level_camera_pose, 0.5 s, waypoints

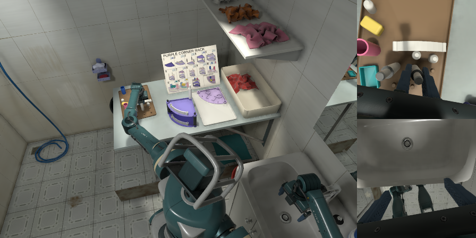R 417 983 375, 0 100 0, 36 0 -93, 110. L -327 1092 1164, -7 94 34, 98 0 20, 21. Base. Camera 1165, -4 74 67, 100 6 0
R604746344500600500536500407110 L418773541493594534598500520021 B500500500

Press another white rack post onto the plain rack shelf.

L419768541493594534598500520000
